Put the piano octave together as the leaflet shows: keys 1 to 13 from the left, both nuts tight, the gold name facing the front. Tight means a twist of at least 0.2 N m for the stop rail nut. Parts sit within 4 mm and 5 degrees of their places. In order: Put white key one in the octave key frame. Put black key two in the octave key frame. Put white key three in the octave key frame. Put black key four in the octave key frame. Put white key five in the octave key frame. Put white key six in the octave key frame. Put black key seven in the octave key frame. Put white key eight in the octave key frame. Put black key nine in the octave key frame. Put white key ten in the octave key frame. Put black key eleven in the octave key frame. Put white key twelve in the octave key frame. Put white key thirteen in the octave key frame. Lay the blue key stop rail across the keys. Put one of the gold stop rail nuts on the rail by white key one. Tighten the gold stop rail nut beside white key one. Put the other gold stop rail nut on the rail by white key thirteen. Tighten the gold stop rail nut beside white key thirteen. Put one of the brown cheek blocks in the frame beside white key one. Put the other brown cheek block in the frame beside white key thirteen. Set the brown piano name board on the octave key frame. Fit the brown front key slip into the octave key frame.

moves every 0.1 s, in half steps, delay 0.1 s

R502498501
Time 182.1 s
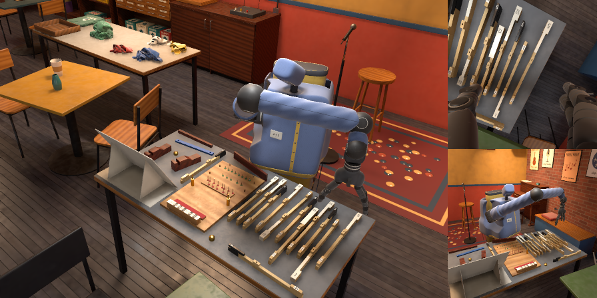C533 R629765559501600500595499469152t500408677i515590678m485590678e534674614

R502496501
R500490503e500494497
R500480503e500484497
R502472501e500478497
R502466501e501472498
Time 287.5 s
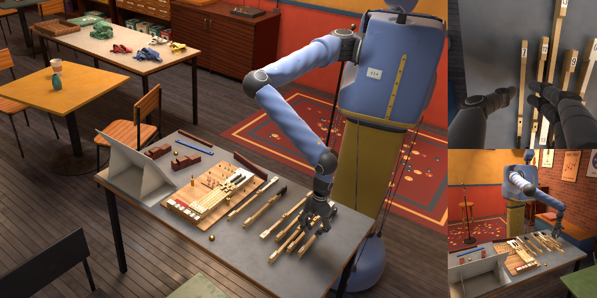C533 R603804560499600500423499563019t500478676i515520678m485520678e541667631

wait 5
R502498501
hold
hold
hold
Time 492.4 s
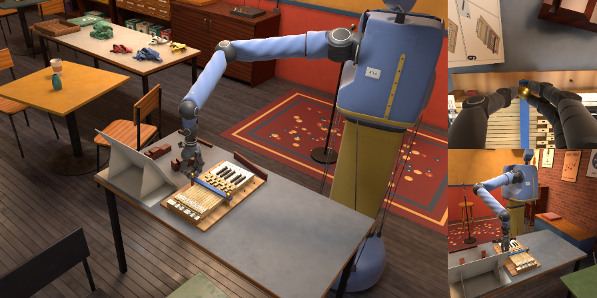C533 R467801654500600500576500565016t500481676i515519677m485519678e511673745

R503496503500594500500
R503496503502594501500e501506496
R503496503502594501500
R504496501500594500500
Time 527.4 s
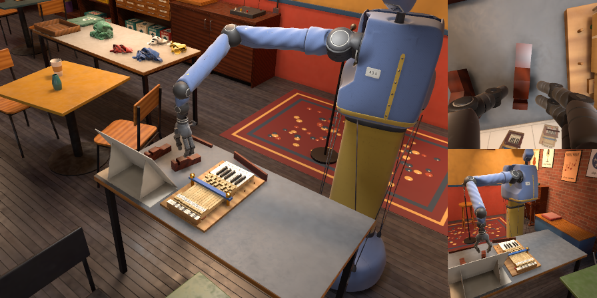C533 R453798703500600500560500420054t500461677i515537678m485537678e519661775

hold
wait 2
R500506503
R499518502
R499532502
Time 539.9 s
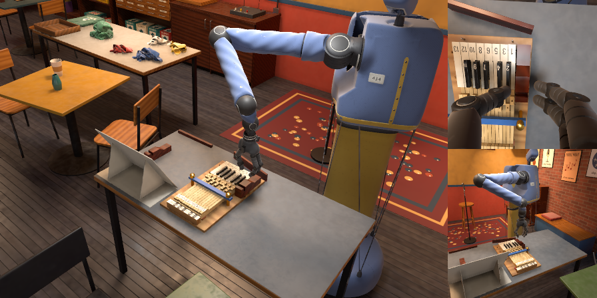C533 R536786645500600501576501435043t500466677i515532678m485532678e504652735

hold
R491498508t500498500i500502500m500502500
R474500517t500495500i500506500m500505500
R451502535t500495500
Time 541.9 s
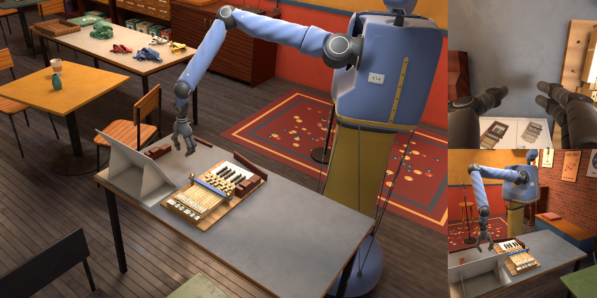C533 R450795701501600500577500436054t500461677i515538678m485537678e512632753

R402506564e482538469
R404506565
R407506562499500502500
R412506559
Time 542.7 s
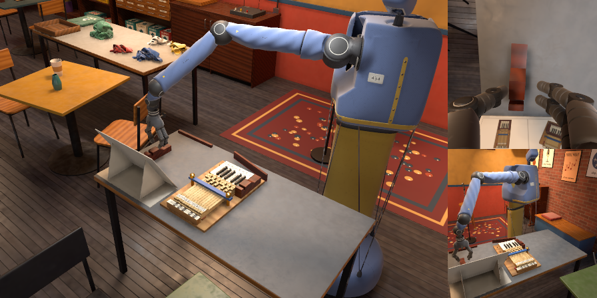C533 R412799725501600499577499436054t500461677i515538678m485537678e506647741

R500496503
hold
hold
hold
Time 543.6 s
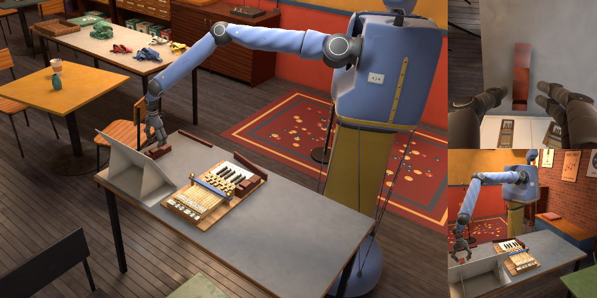C533 R411799725500600500577500436054t500461677i515538678m485537678e506648740

hold
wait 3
R502504504
R501514508
R502530507
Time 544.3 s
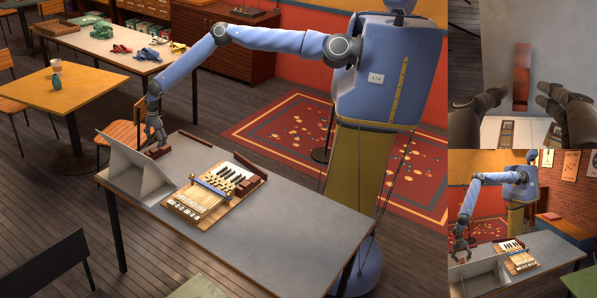C533 R411800726500600500577500436054t500461677i515538678m485537678e505648740

R502538504
R502532501
R503520503
R503508503500500503500
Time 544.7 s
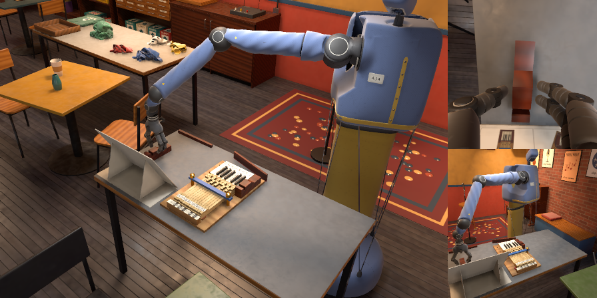C533 R411808726501600500577499436054t500461677i515538678m485537678e504654736

hold
hold
hold
Rt500504500i500496500m500496500
Rt500505500i500495500m500495500
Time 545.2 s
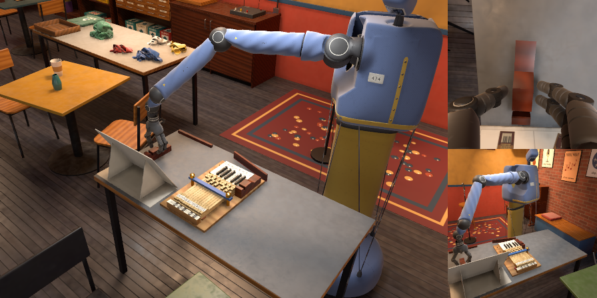C533 R411809726500600500577500436054t500461677i515538678m485537678e504654736

Rt500505500i500495500m500495500
Rt500505500i500495500m500495500
Rt500505500i500495500m500495500
Rt500505500i500495500m500495500
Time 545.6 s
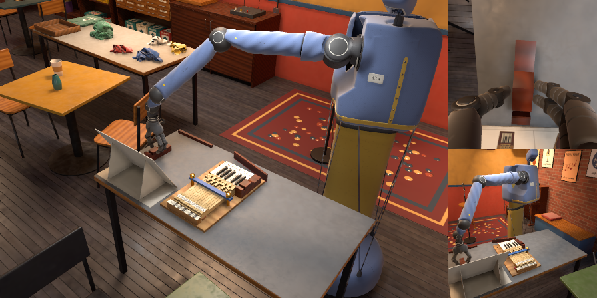C533 R411809726500600500577500436042t500467677i515532678m485532678e504654736

Rt500505500i500495500m500500499
Rt500504499i500496499m500496499
Rt500513496i500490497m500489497
Rt500522492i500483494m500482495
Rt500524490i500481493m500481494
Rt500524491i500480494m500480494
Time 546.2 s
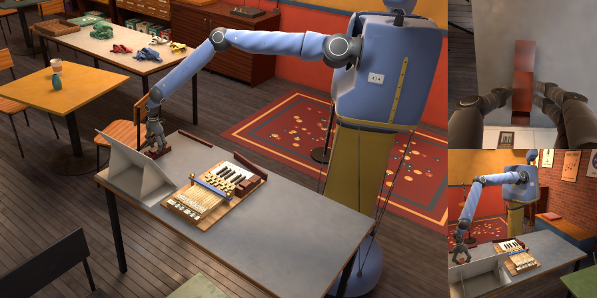C533 R411809726500600500577500436035t500471676i515528678m485528678e504654736

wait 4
R503494503
R503492503
hold
hold
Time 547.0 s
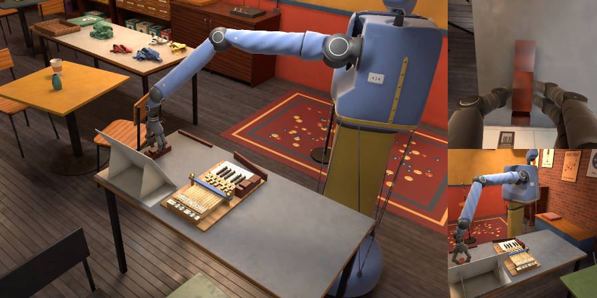C533 R411809726500600500577500436034t500472676i515528678m485528678e504654736

hold
R503482500
R503466500
R503442503
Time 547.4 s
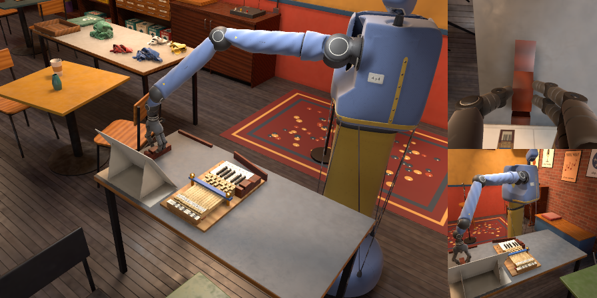C533 R411807726499600500577500436034t500472676i515528678m485528678e504653737

R503428503
R503436503
R504458501
R503480500
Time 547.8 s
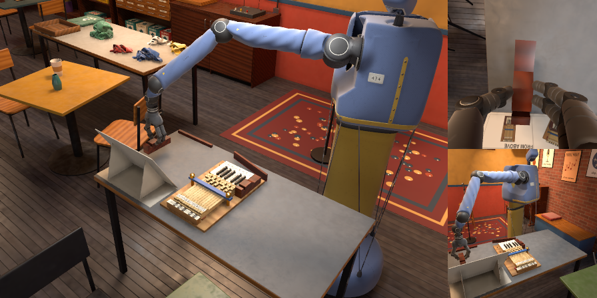C533 R411794726499600500577501436034t500472676i515528678m485528678e506645742

hold
hold
hold
hold
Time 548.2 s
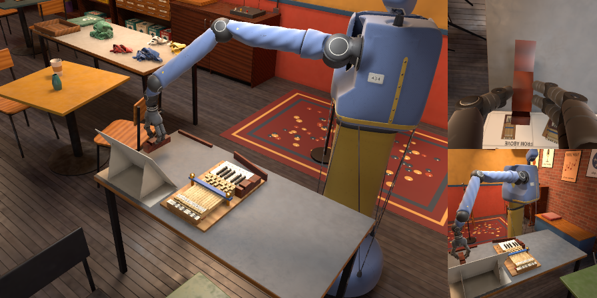C533 R411793726500600500577500436034t500472676i515528678m485528678e506644742

hold
hold
hold
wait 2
R517494496
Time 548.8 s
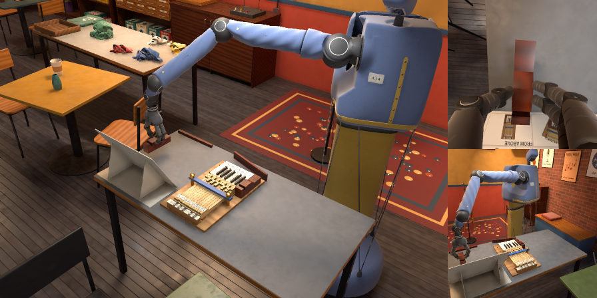C533 R411793726500600500577500436034t500472676i515528678m485528678e506644742

R533492486e502504507
R559488472e509490523
R582484460e513474530
R600484452
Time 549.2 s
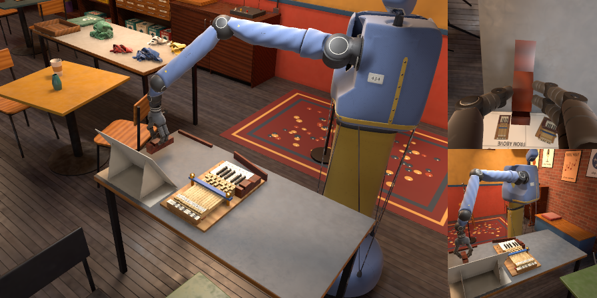C533 R418793723499600500577501436034t500472676i515528678m485528678e509640747

R610486447498500499500
R611486445
R611486445
R612486444497498497500e513486522
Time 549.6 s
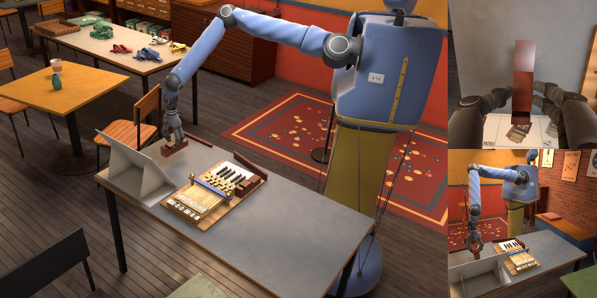C533 R437790713498600500577501436034t500472676i515528678m485528678e513630756

R609486444e511492520
R609486444498500499500
R609486444498500499500
R610486447
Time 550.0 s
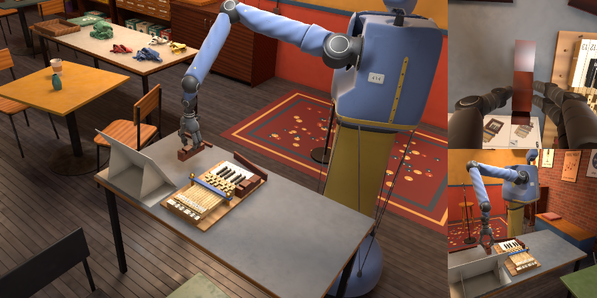C533 R464788698498600499577501436034t500472676i515528678m485528678e517626761

R607486447498500499500e500504503
R589494455e495512496
R563504467e492514493
R537516482
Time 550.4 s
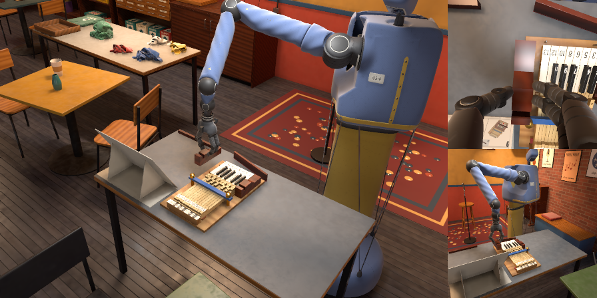C533 R485786687498600498577501436034t500472676i515528678m485528678e518625762

R517522493498500499500
R506514500
hold
hold
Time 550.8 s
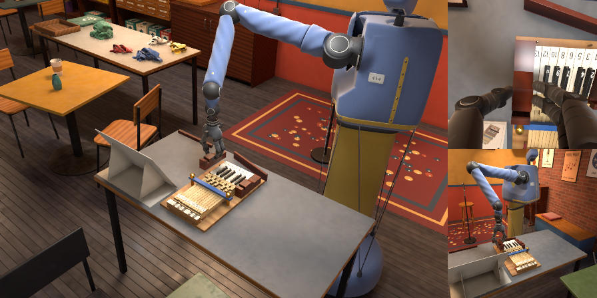C533 R491790684498600498577500436034t500472676i515528678m485528678e516627761

hold
hold
hold
hold
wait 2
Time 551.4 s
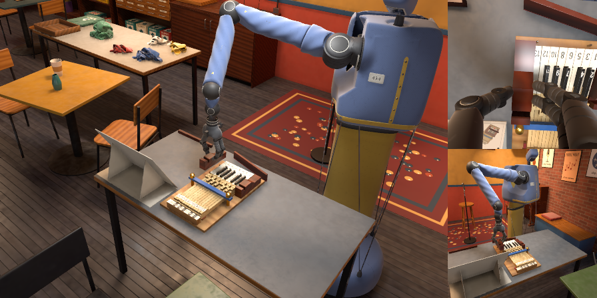C533 R491790684498600497577500436034t500472676i515528678m485528678e516627761

R502498501
hold
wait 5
R504504501498500499500
R503512503498498499500
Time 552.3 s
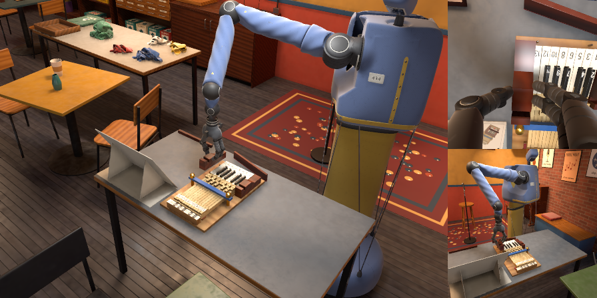C533 R491791684498600498577500436034t500472676i515528678m485528678e516627760

R502520504498498499500
R503524503
R502526501
R503528500
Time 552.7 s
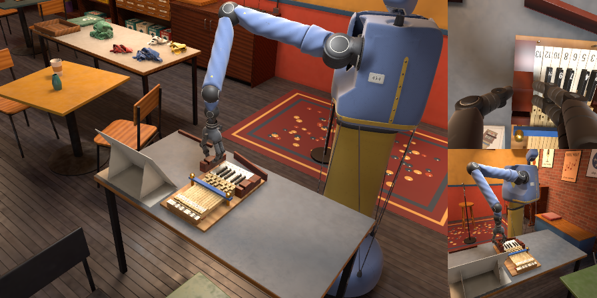C533 R491796684500600497578498437034t500472676i515528678m485528678e515629759

R503528500
R502526501
R502520501
R504514501
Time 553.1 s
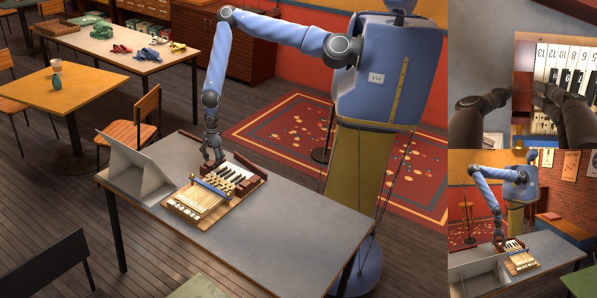C533 R491803684500600497578498437034t500472676i515528678m485528678e513633755

R503506503
hold
hold
hold
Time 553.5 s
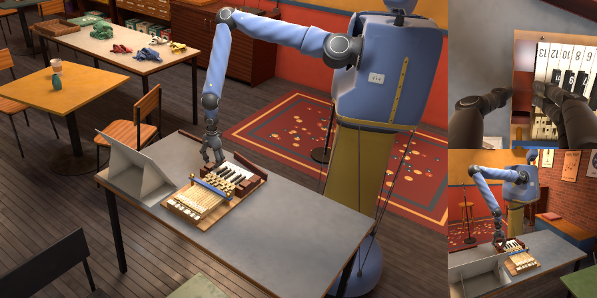C533 R491805684500600497578498437035t500471676i515529678m485529678e512634754

Rt500512496i500490497m500490497
Rt500501500i500499500m500499500
Rt500499500i500501500m500501500
Rt500497500i500502500m500502500
Ri500502500m500502500
R503498500
Ri500501500
Rt500499500
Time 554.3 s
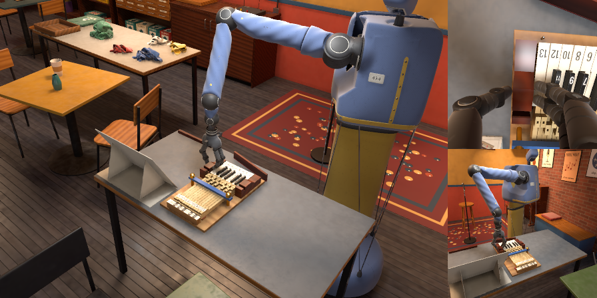C533 R491805684500600497578498437041t500468676i515532678m485532678e512634754

hold
Rt500499500
Rt500499500
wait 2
R502480501t500505500i500494500m500495500
R503462503500498500500t500510500
R515448507500490500500t500505500i500494500m500499500
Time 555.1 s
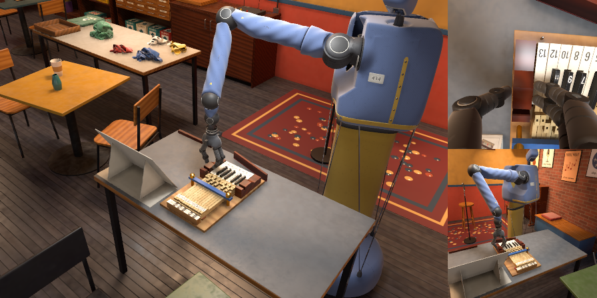C533 R491803684499600497578498437038t500470676i515530678m485530678e512633755

R528446514500480500500t500505500i500494500e517474526
R550468528500460500500t500502499i500497499m500496499e517476526
R572496539501440498500t500510497i500493498m500489498
R591512547503426500500t500501500i500498500m500495500
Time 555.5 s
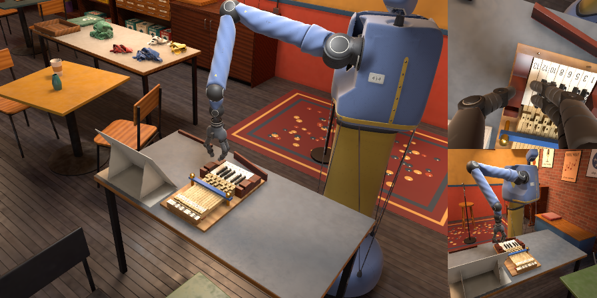C533 R499795689500600497591499458026t500476676i515523678m485527678e517626761

R600516552502418501500t500501500i500499500m500499500
R604518554502416501500t500507498i500493498m500495498e503484500
R604516554502416501500t500498501i500501500m500500501e501492498
R593514549500424500500e500496494
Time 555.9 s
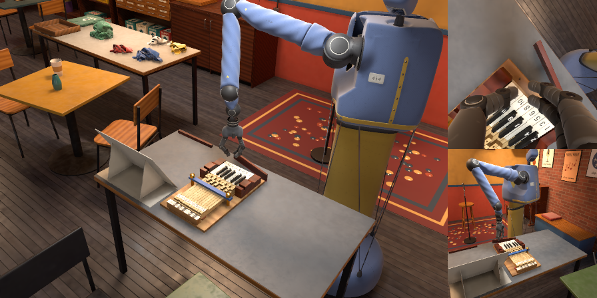C533 R521799700500600499598500519014t500482674i515518677m485520677e518621761

R575512541500436500500m500502501e498498493
R553508527500456500500i500502501
R534504516500474500500
R518500507500488500500
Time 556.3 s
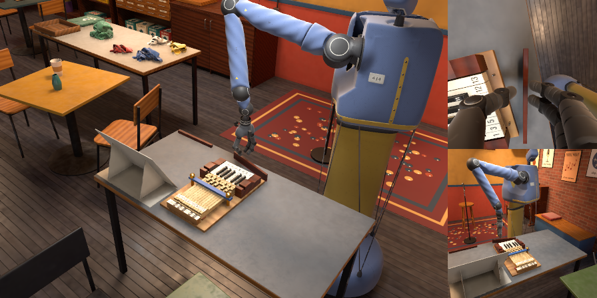C533 R536802708500600500582500557022t500477676i515522678m485522678e518620760

hold
hold
hold
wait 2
R501508498
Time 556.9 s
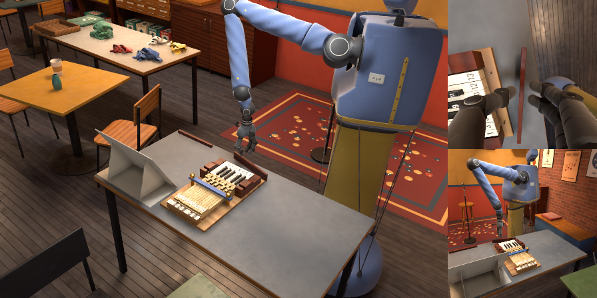C533 R537802708500600500580500560023t500477676i515522678m485522678e518620760

R501520498501500498500
R501534498
R503542500
R503538500
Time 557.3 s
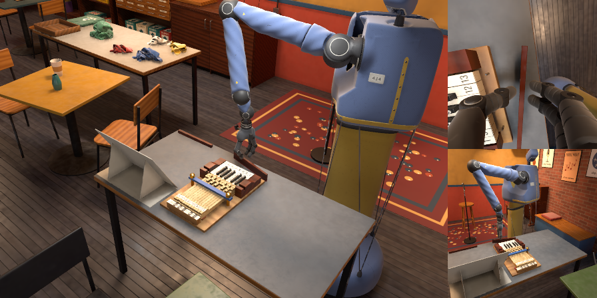C533 R537808708501600500580499560023t500477676i515522678m485522678e515624757

R503526500
R503510500
hold
hold
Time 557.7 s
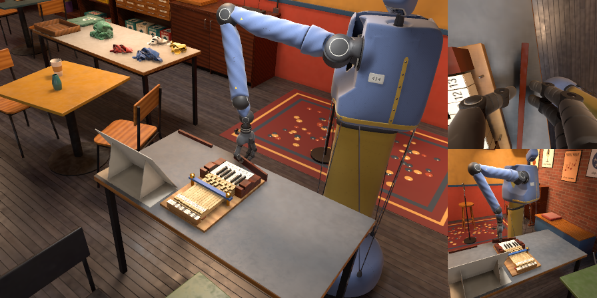C533 R537813708501600500580499560023t500477676i515522678m485522678e513629754

Rt500504500i500495500m500496500
hold
Rt500504500i500495500m500496500
Rt500504500i500495500m500496500
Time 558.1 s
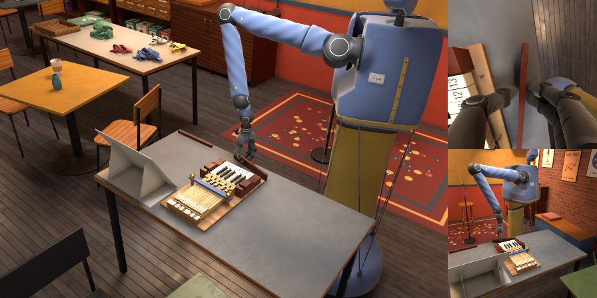C533 R537813708500600500580499560016t500480676i515518678m485519678e513629754

Rt500504500i500495500m500496500
R503498500t500504500i500495500m500496500
Rt500499500i500499500m500495500
Rt500504498i500496498m500497499
Rt500514494i500489495m500491496
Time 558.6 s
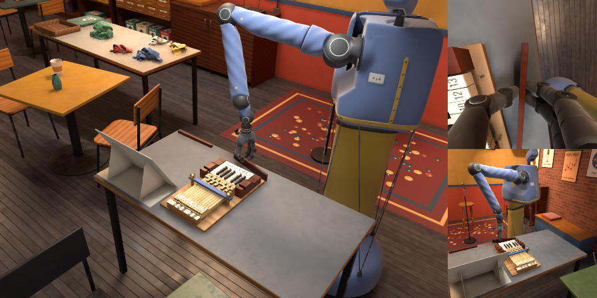C533 R537813708500600500580499560010t500483677i515515679m485515678e513629754

Rt500523490i500484493m500486493
Rt500523488i500482492m500484492
Rt500522489m500483492
hold
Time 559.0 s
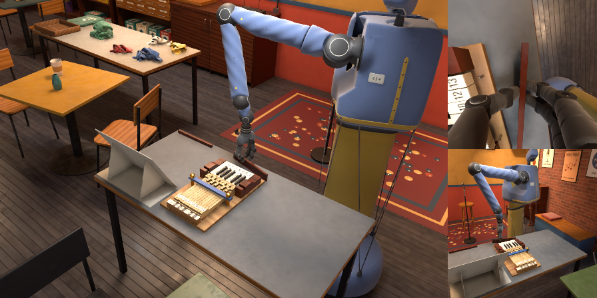C533 R537813708500600500580499560006t500485676i515514678m485514678e513630753

hold
R503484500
R502466501
R502444501e522462530
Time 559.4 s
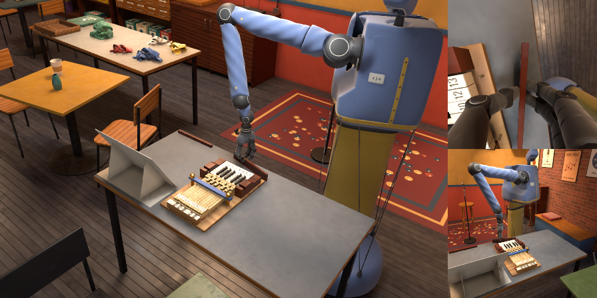C533 R537812708500600501580499560006t500486676i515514678m485514677e513629754

R503432500500498500500e528452538
R503440500
R503460500
R500480500
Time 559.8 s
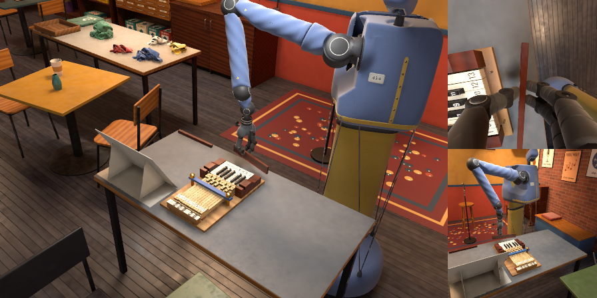C533 R537800708500600501579500561006t500486676i515514678m485514677e518619760

hold
R501498498
hold
hold
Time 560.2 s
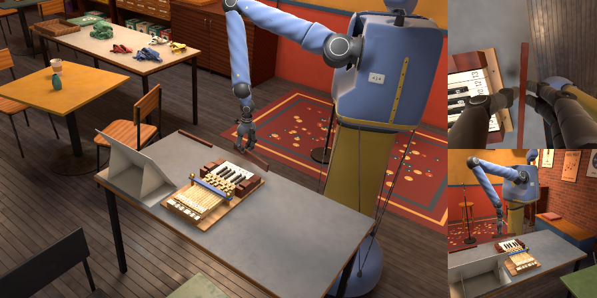C533 R536798708500600501580499561006t500486676i515514678m485514677e519617761

hold
R494494489
R481492476500498500500
R463486457498494499500
